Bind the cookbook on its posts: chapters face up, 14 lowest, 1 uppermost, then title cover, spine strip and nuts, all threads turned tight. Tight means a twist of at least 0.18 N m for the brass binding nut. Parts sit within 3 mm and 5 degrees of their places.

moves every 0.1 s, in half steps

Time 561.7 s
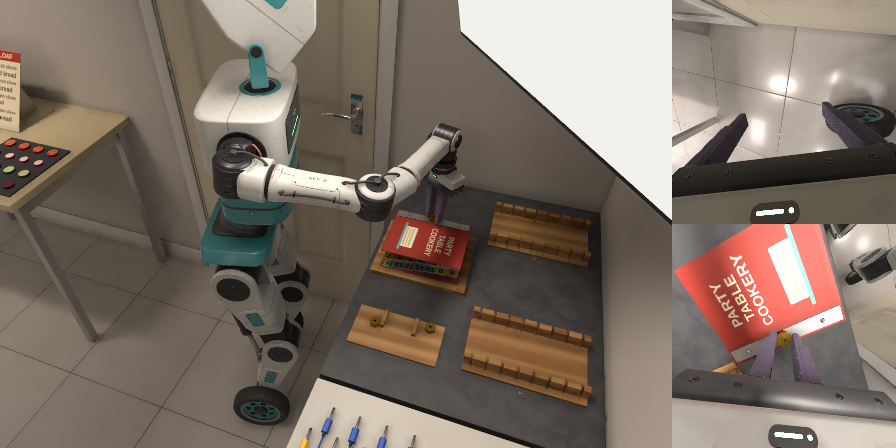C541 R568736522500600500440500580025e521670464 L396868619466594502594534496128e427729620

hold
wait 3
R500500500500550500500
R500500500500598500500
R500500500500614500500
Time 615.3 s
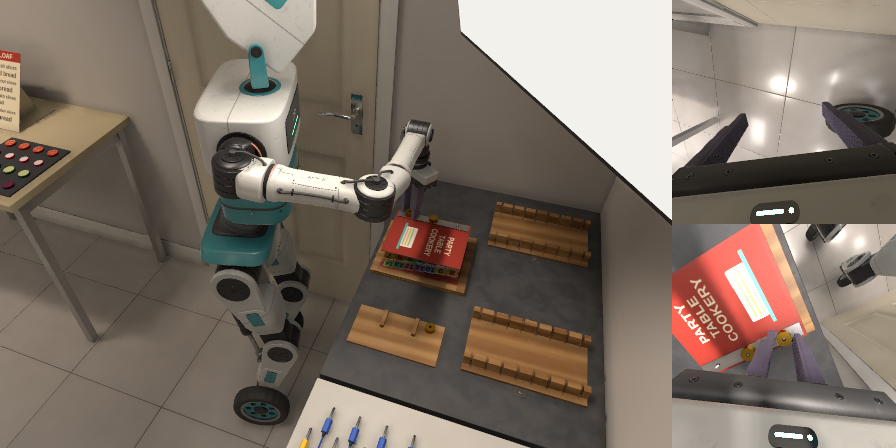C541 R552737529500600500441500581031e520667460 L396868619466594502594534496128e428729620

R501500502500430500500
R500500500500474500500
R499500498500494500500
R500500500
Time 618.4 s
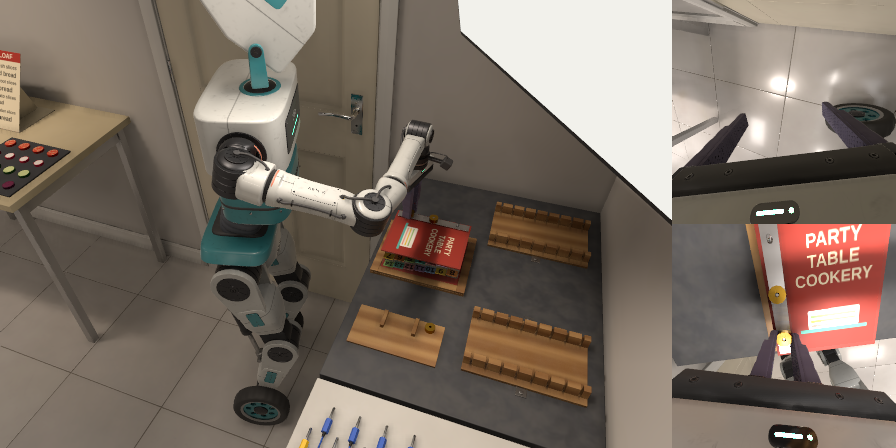C541 R552737528499600500432500427023e519679462 L396868619466594502594534496128e428729620

R505498502499618498500
R504498503499618498500
R503498501499612498510
R503498501499572498508
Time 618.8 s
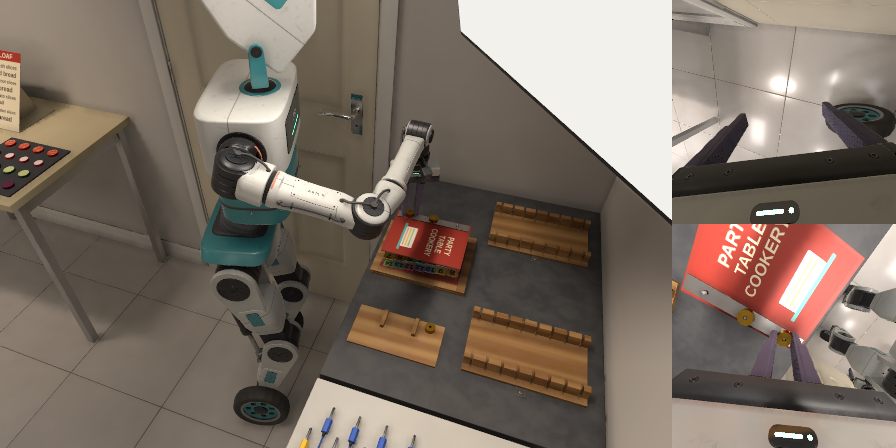C541 R552737529500600500400500506023e518682463 L396868619466594502594534496128e428729620

R503498501499528498500
hold
hold
hold
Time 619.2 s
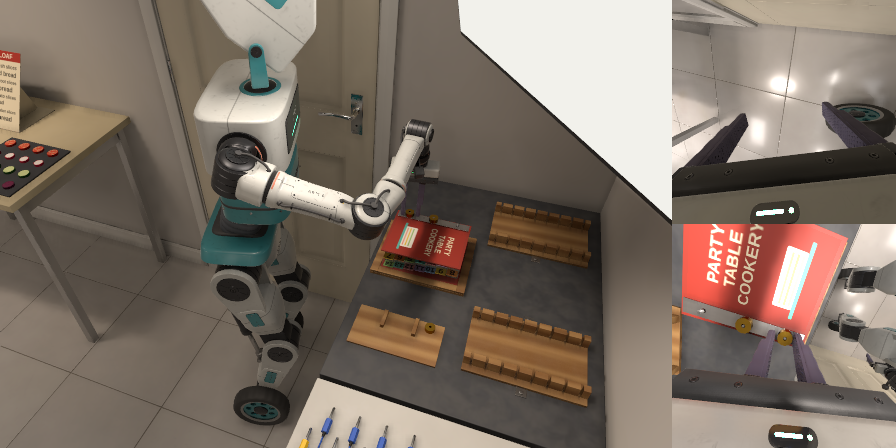C541 R552737529500600500402500518031e518683463 L396868619466594502594534496128e428729620

hold
hold
R500500500500450500500
R500500500500400500500
R500500500500384500500
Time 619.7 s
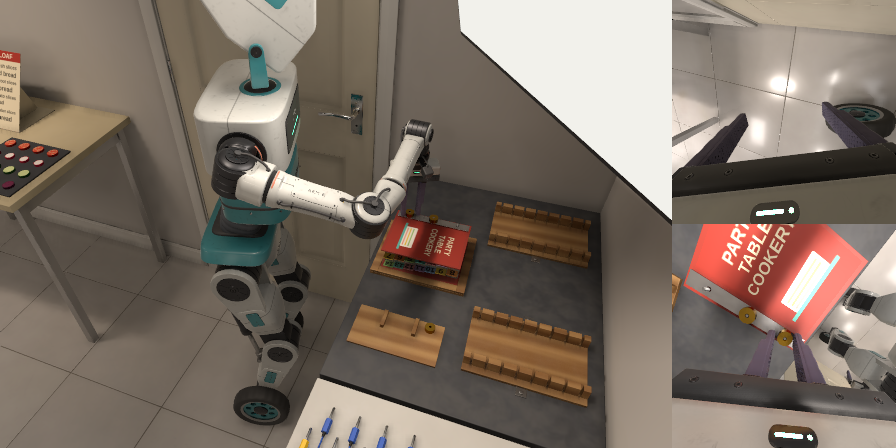C541 R552737529500600500402500481031e518681463 L396868619466594502594534496128e428729620

R500500500500382500500
R500500500500382500500
R500500500500382500500
R500500500500382500500
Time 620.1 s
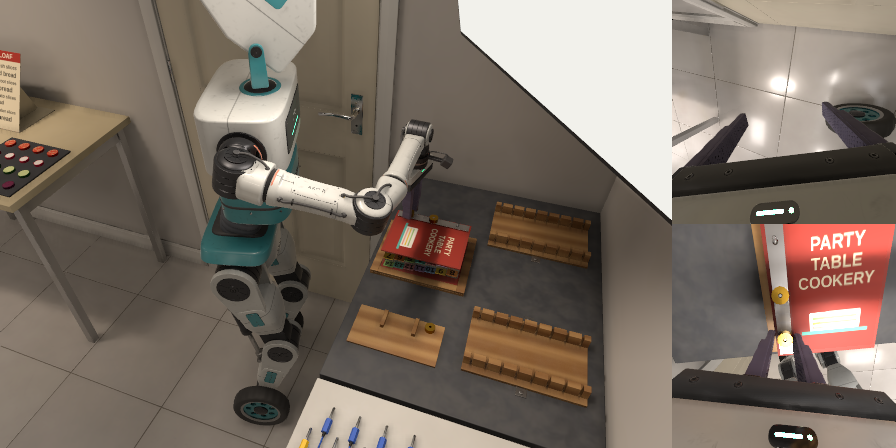C541 R552737529500600500453500412031e519677462 L396868619466594502594534496128e428729620

R500498500500382500500
R500500500500382500500
R500500500500382500500
R502500499500382500500
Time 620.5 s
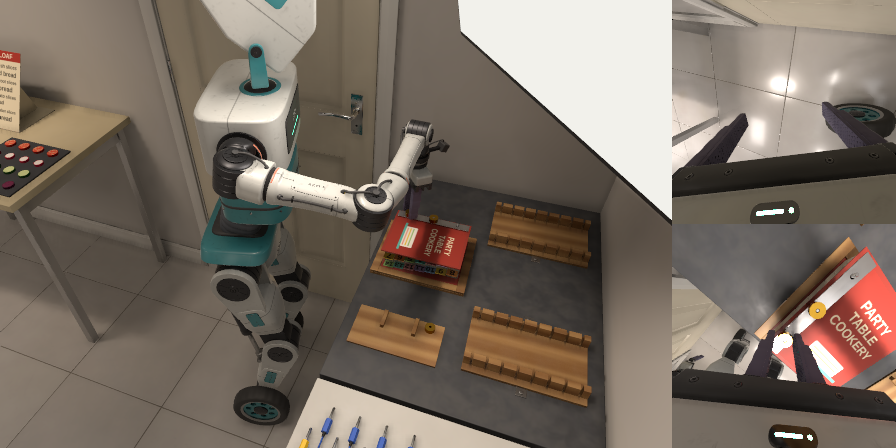C541 R552737529500600500529500404031e520674461 L396868619466594502594534496128e428729620

R500500500500382500500
R500500500500382500500e501498502
R500500500500382500500
R500500500500382500500
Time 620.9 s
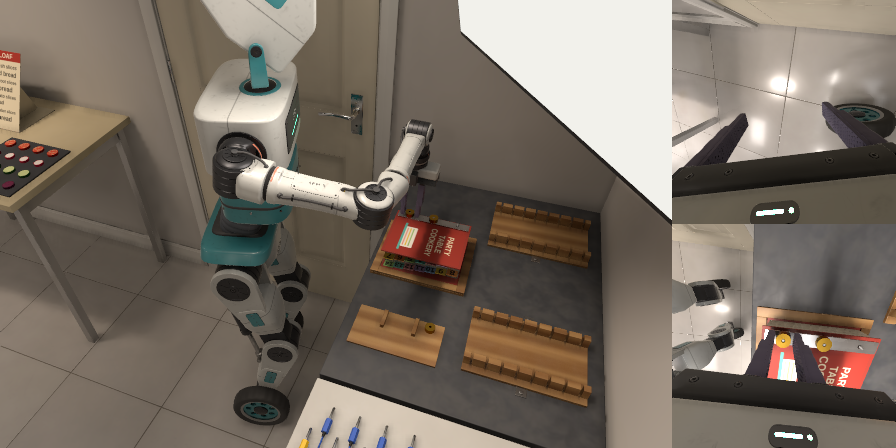C541 R552737529500600500597500474031e520673461 L396868619466594503594534496128e428729619

R500500500500382500500
R500500500500382500500
R500500500500382500500
R500500500500382500500
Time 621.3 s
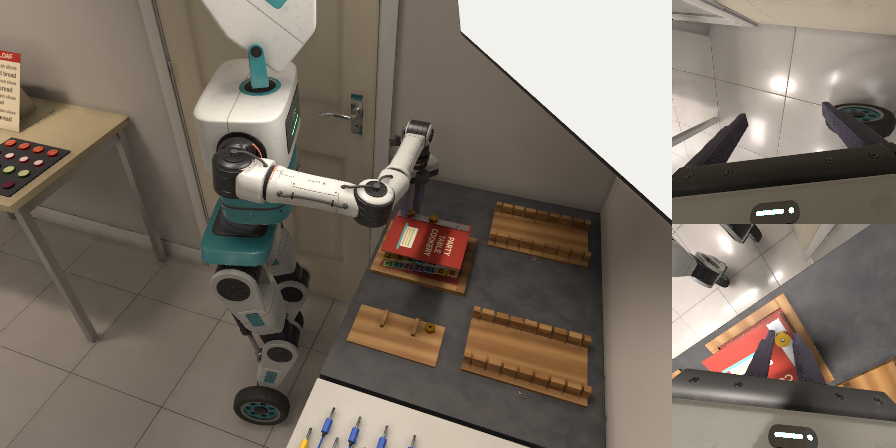C541 R552737529500600500581500559031e520671460 L396868619466594502594534496128e428729619

R500500500500382500500
R500500500498382501500
R500500500498382501500
R500500500500382500500
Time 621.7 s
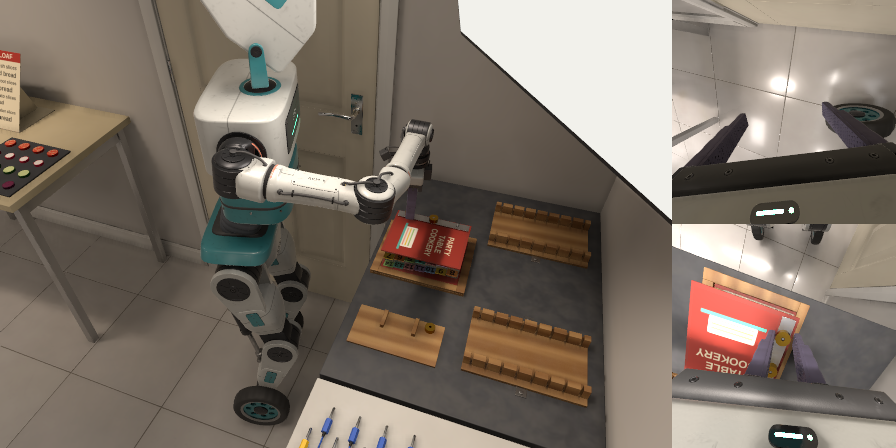C541 R552737529500600500504500600031e520669461 L396868619466594502594534496128e428729619

R500500500500382500500
R500500500500382500500
R500498500500388500469
R500500500500428500500
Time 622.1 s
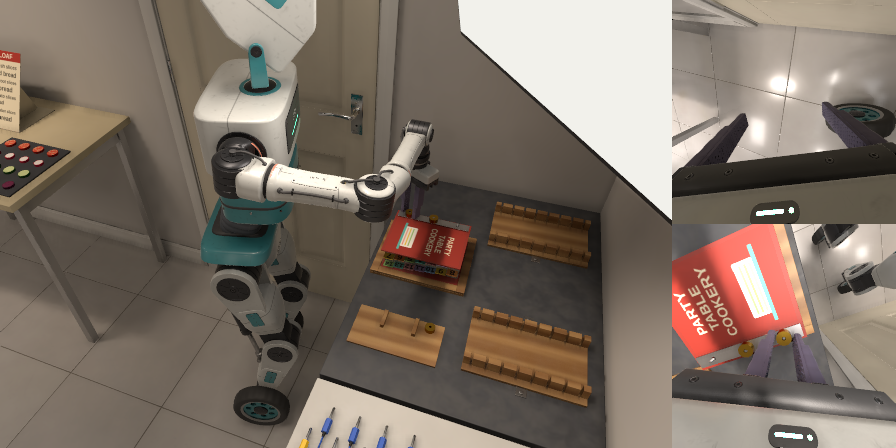C541 R552737529500600500426500567031e521667461 L396868619466594502594534496128e428729619

R500500500500472500500
hold
hold
hold
hold
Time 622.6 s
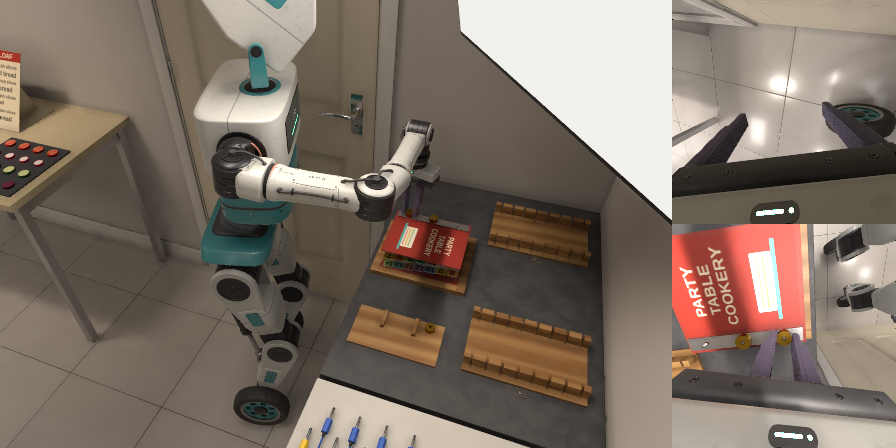C541 R552737529500600500418500557025e521667461 L396868619466594502594534496128e428729619

R500500500500550500500
R500500500500600500500
R500500500500618500500
R500500500500618500500
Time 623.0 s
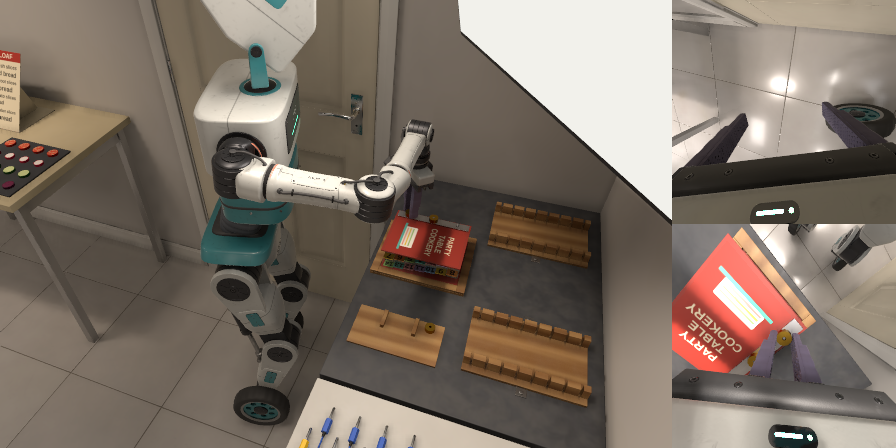C541 R552737529500600500464500593025e520668460 L396868619466594502594534496128e428729619

R498500501500618500500
R499500503500618500500
R499500503500618500500e499514503
R500500504500618500500
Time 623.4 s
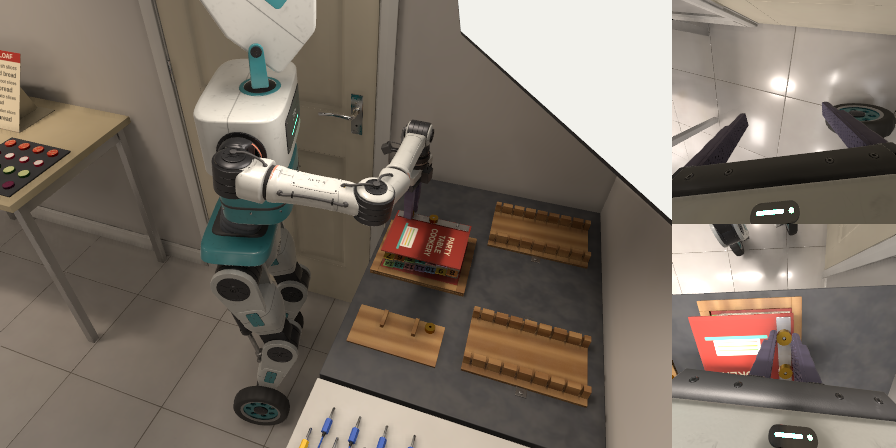C541 R552737528500600500560500580025e520670460 L396868619466594502594534496128e428729619

R500500504500618500500
R500500504502618499500
R501500506502618499500
R501500506502618499500
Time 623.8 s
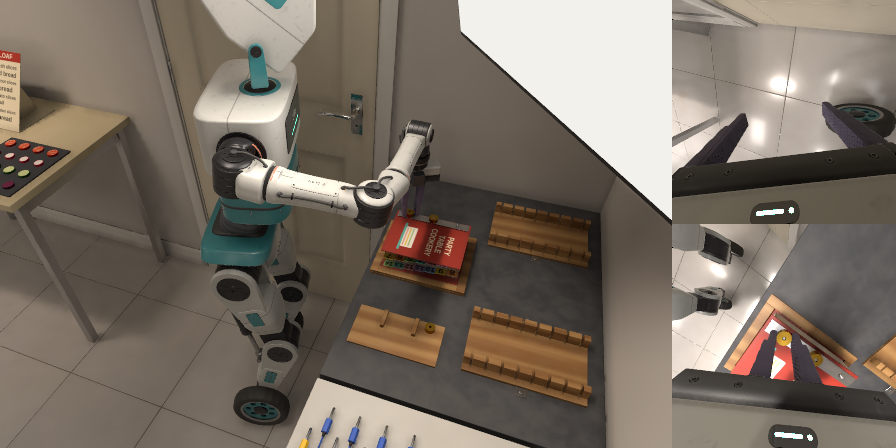C541 R552737528500600499599500514025e520671461 L396868619466594503594534496128e428729619

R502500508502618499500
R504500507501618497500
R504500507501618497500
R505500506501618497500
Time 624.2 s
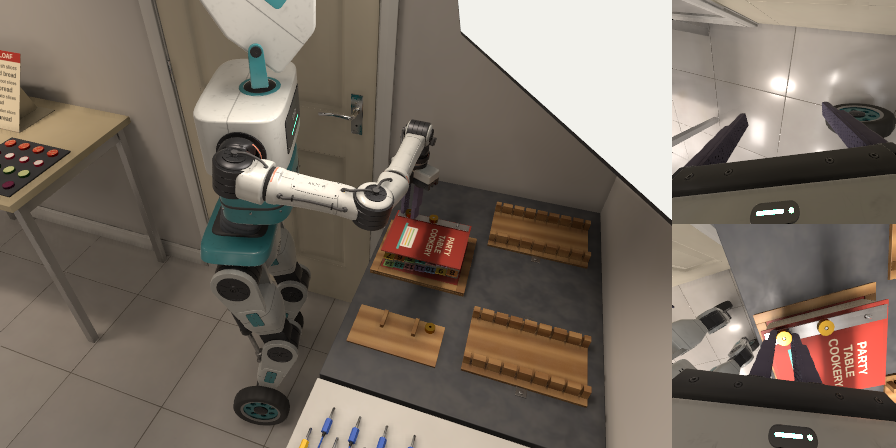C541 R552737528499600499573500432025e520673461 L396868619466594503594534496128e428729619

R505500506501618497500
R507500505501618497500
R506500504501618497500
R506500504501618497500e496520502
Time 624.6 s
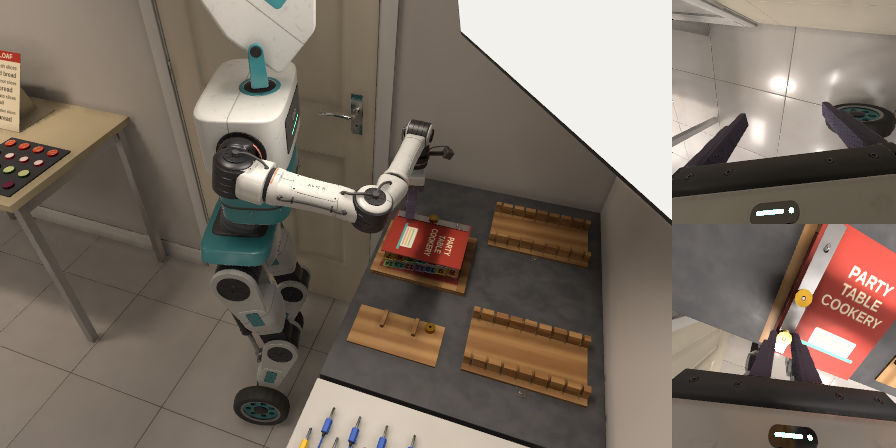C541 R551737528499600500481500402025e519676461 L396868619466594502594534496128e428729620

R506500504501618497500
R505498502498618496500
R505498502499620498500
R505498502499620498500
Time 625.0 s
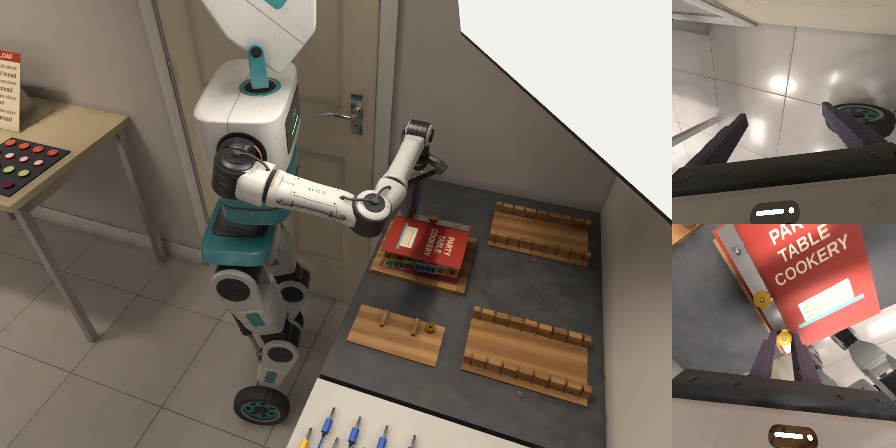C541 R552737529499600500417499444025e519680462 L396868619466594502594534496128e427729620

R504498500499618498500
R504498500499610498510
R504498500499570498506
R502498499499528498500
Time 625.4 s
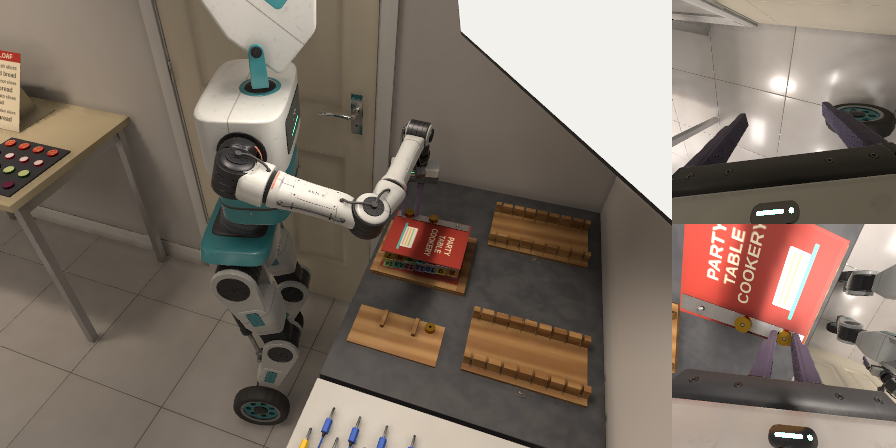C541 R552737529500600500401500517025e518682463 L396868619466594502594534496128e427729620

hold
hold
hold
hold
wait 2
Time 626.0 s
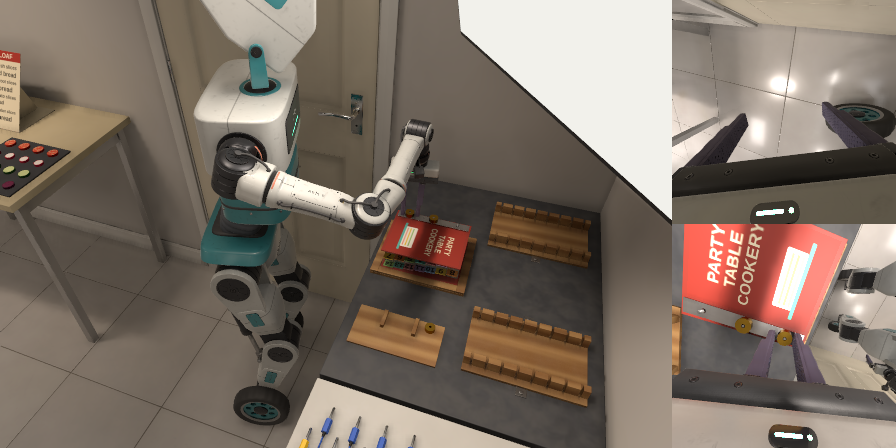C541 R552737529500600500402500518031e518682463 L396868619466594502594534496128e427729620

R500500500501450502500
R500500500501400502500
R502500499500384500500
R500500500500382500500
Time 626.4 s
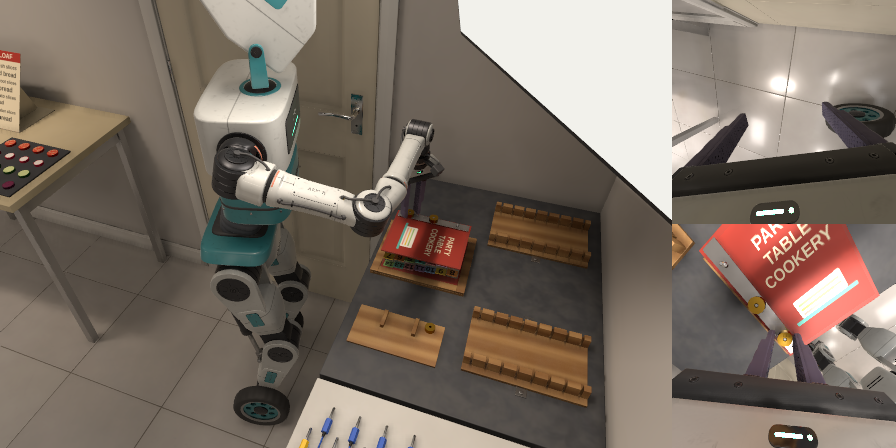C541 R552737529500600500413500450031e519680462 L396868619466594502594534496128e427729620

R501500502500382500500
R500500500500382500500
R500500500500382500500
R500500500502382499500
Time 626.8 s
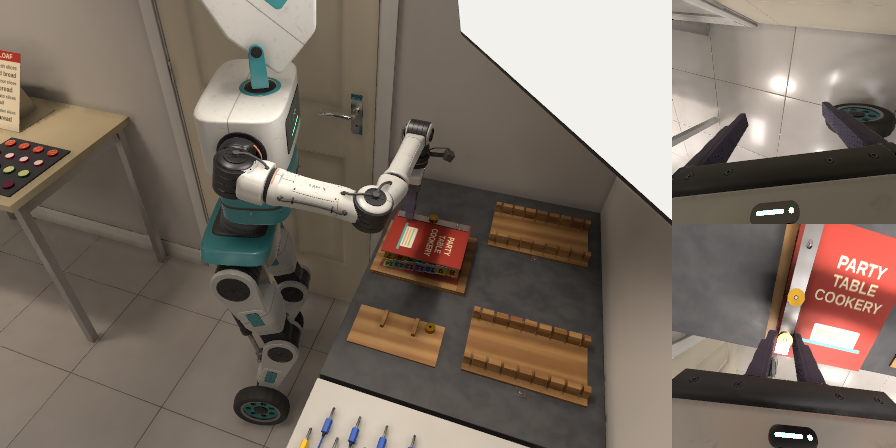C541 R552736529500600500474500403031e519676462 L396868619466594502594534496128e427729620

R500502500500382500500
R500500500500382500500
R500498500500382500500
R500500500501382502500
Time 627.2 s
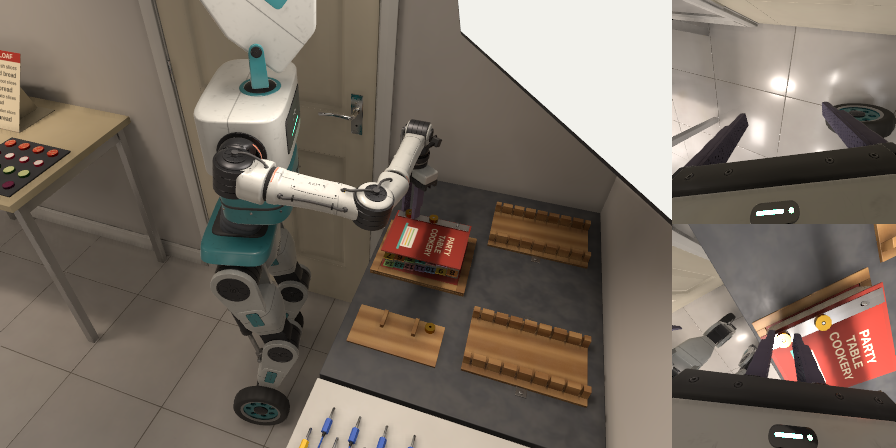C541 R552737529500600500568500427031e520673461 L396868619466594502594534496128e427729620

R500500500501382502500
R500500500500382500500
R500500500500382500500
R500500500500382500500
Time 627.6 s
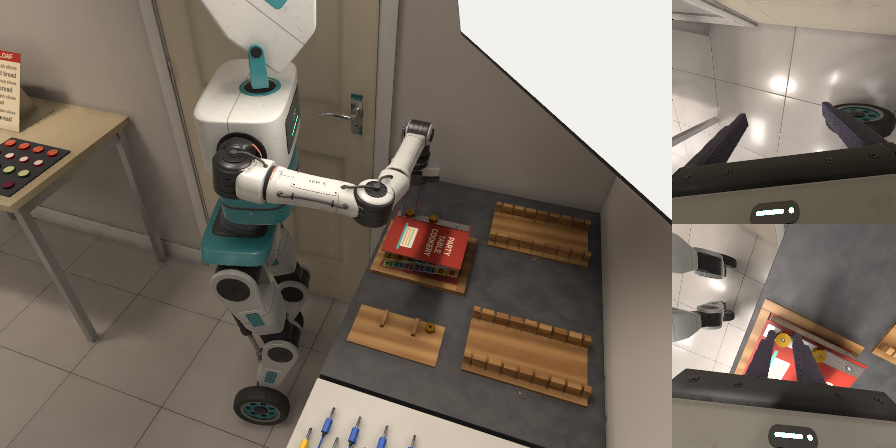C541 R552737529500600500600500496031e520671461 L396868619466594502594534496128e427729620

R500500500500382500500
R500500500500382500500
R500500500500382500500
R500500500500382500500
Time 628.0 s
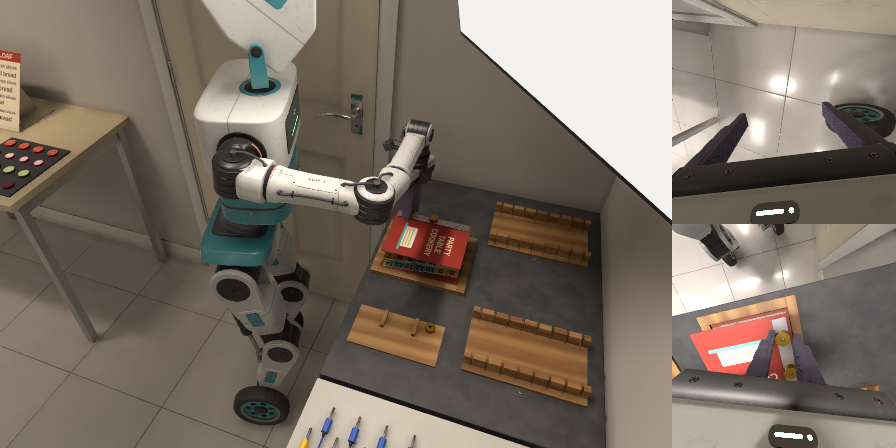C541 R552737529500600500557500582031e520669461 L396868619466594502594534496128e427729620

R500500500500382500500
R500500500500382500500
R500500500500382500500
R500500500500382500500
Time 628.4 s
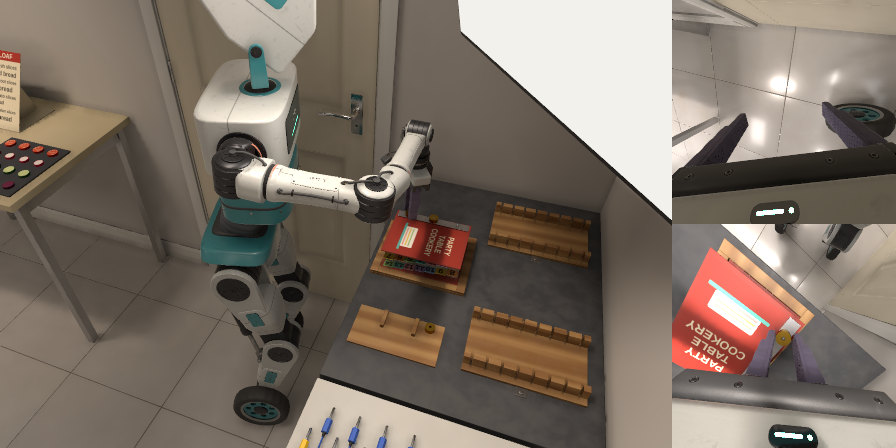C541 R552737529500600500471500596031e520668460 L396868619466594502594534496128e427729620

R500500500500382500500
R500500500500390500469
R500500500500430500500
R500500500500472500500
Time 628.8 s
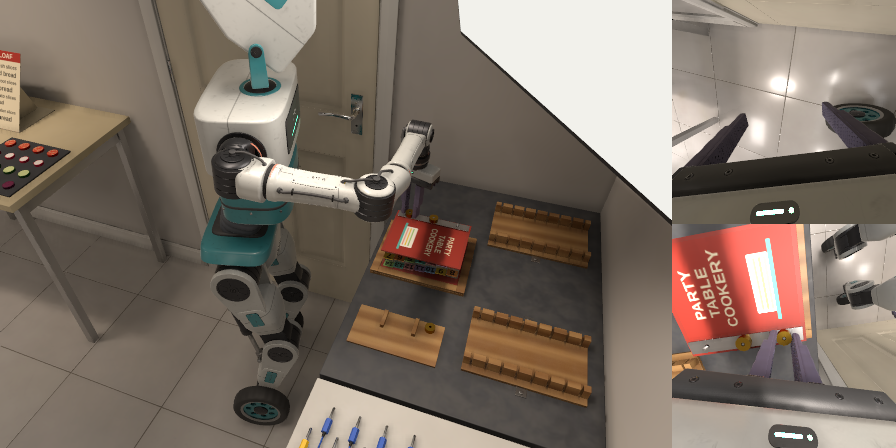C541 R552737529500600501419500559025e521667460 L396868619466594502594534496128e427729620

hold
hold
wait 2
R500500500500550500500
R500500500500600500500
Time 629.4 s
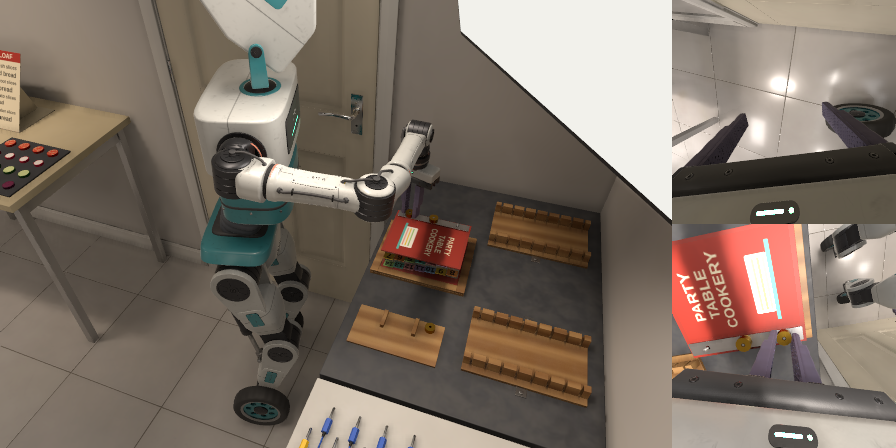C541 R552737529500600501428500569025e521667460 L396868619466594502594534496128e427729620

R500500500498616501500e499512503
R500500500498616501500
R498500501500618500500
R499500503500618500500
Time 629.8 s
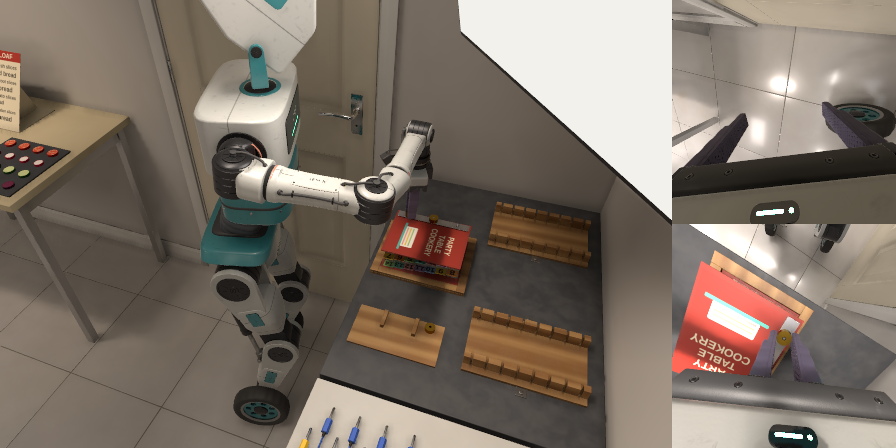C541 R552737528500600500508500600024e520669460 L396868619466594502594534496128e427729620

R499500503500618500500
R500498504500618500500
R500498504500618500500
R500498504502618499500
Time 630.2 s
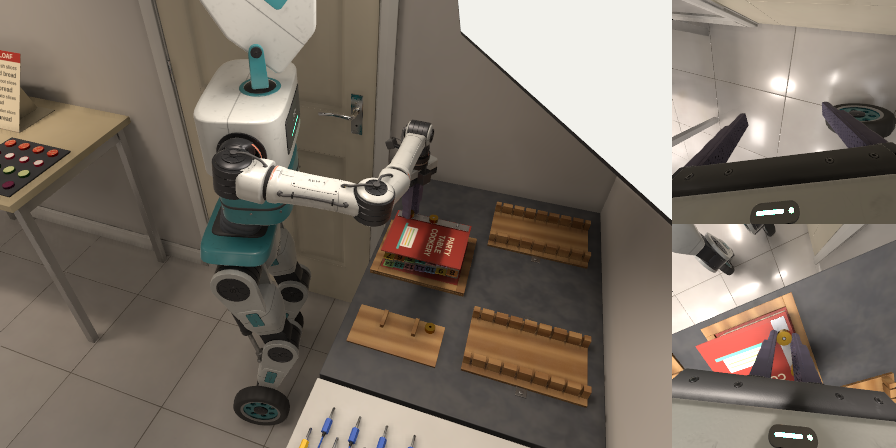C541 R552737528500600499583501556024e520670461 L396868619466594503594534496128e427729620

R501498506502618499500
R501498506502618499500
R502498508502618499500
R503498505501618497500
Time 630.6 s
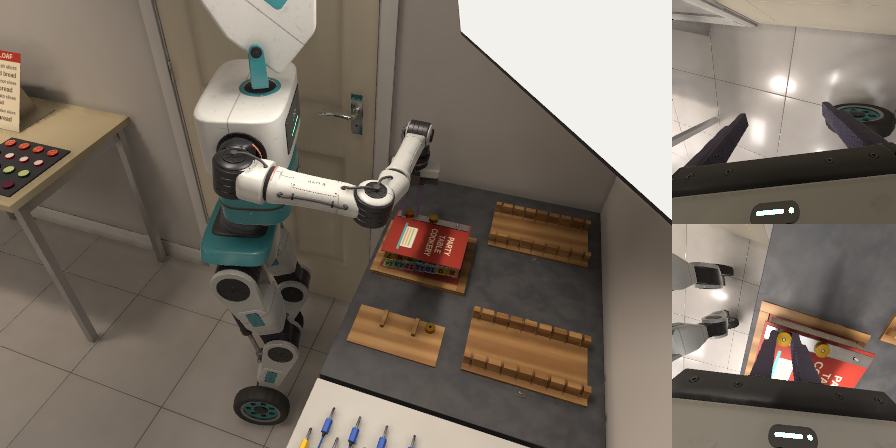C541 R552737528499600499596501470023e520672461 L396868619466594502594534496128e427729620

R502498504501620497500e497514499
R504498503501620497500
R504498503501618497500
R504498503501618497500
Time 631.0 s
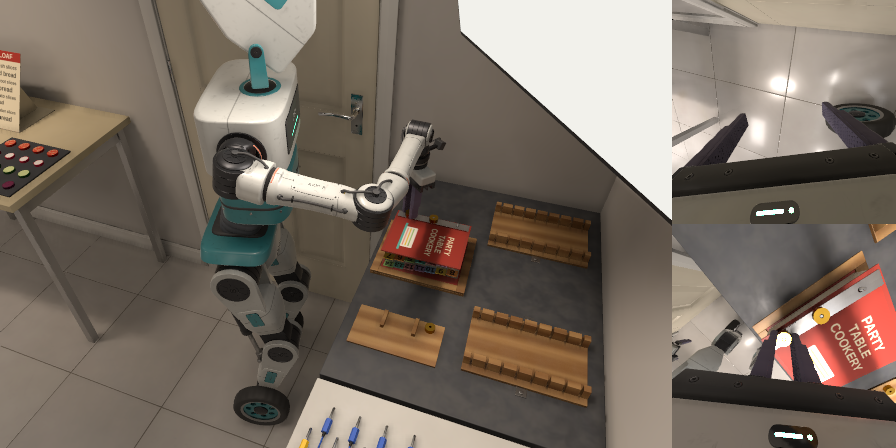C541 R552737528499600500546500411023e520675461 L396868619466594503594534496128e427729620

R504498503499618498500
R504498503499618498500
R504498503499620498500
R504498503499620498500
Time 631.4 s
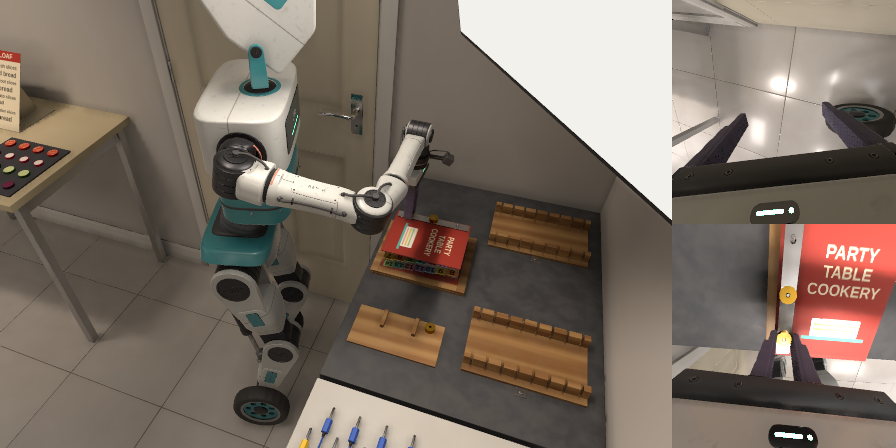C541 R552737528500600500460500408023e519677462 L396868619466594503594534496128e427729620

R504498503499618498500
R504498503502618499500e496520506
R504498503502620499500
R504498503499612498510
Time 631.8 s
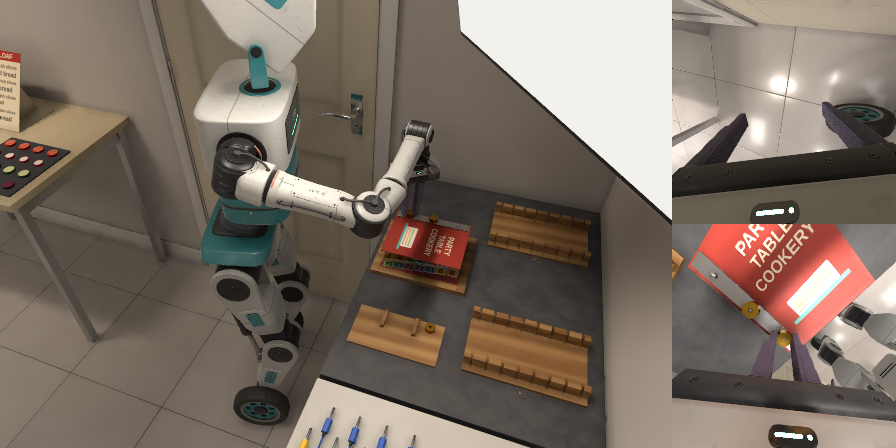C541 R552737528499600500401499485023e518681462 L396868619466594502594534496128e427729620

R504498503499572498508
R504498503502528499500
hold
hold
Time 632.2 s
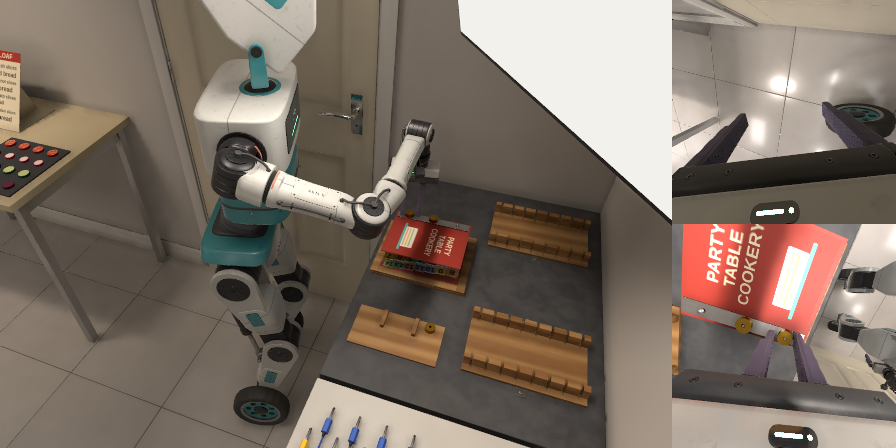C541 R552737529500600500402500518033e518682463 L396868619466594502594534496128e428729620

hold
hold
hold
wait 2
R500500500500452500500
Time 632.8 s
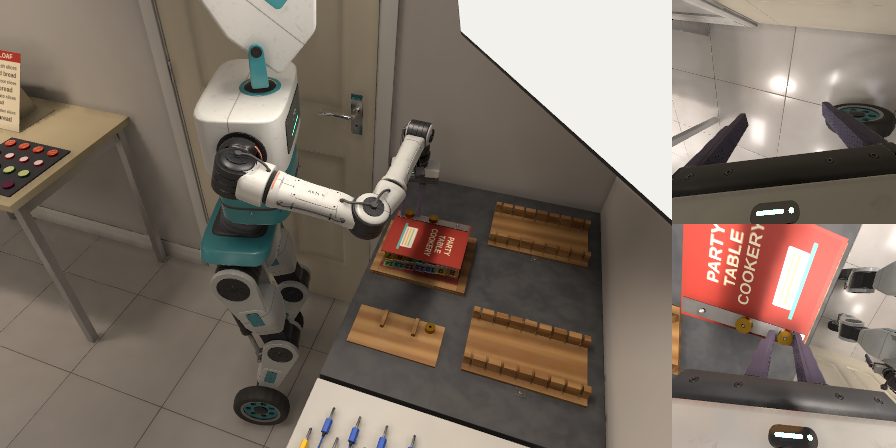C541 R552737529500600500402500517031e518682463 L396868619466594502594534496128e428729620

R500500500500402500500
R500500500500384500500
R500500500500382500500
R500500500500382500500
